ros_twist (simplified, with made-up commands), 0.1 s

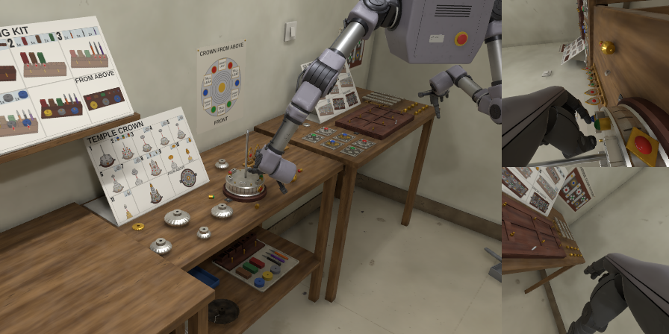R 308 -283 188, 12 -38 -92, 92 -30 25, 96, tips 15 -12 123, 26 105 124, 5 106 125, -16 106 122, -40 102 103. L 0 604 87, 60 64 -49, -79 58 -21, 10, tips 15 -29 125, 22 -64 126, 5 -44 74, -11 -40 66, -27 -38 59. Base. Camera -1541 937 888, 87 -18 -45, -18 -98 5

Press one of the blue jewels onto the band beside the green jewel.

right_twist: {linear: {x: 0.000, y: 0.000, z: 0.000}, angular: {x: 0.00, y: 0.00, z: 0.00}}
right_gripper: {position: 0.096}
right_thumb: {thumb_x: 0.000, thumb_y: 0.000, thumb_z: 0.000}
right_index: {index_x: 0.000, index_y: 0.000, index_z: 0.000}
right_middle: {middle_x: 0.000, middle_y: 0.000, middle_z: 0.000}
right_ring: {ring_x: 0.000, ring_y: 0.000, ring_z: 0.000}
right_little: {little_x: 0.000, little_y: 0.000, little_z: 0.000}
left_twist: {linear: {x: 0.003, y: -0.001, z: -0.023}, angular: {x: 0.00, y: 0.00, z: 0.00}}
left_gripper: {position: 0.010}
left_thumb: {thumb_x: 0.000, thumb_y: 0.000, thumb_z: 0.000}
left_index: {index_x: 0.000, index_y: 0.000, index_z: 0.000}
left_middle: {middle_x: 0.000, middle_y: 0.000, middle_z: 0.000}
left_ring: {ring_x: 0.000, ring_y: 0.000, ring_z: 0.000}
left_little: {little_x: 0.000, little_y: 0.000, little_z: 0.000}
cmd_vel: {linear: {x: 0.000, y: 0.000}, angular: {z: 0.00}}
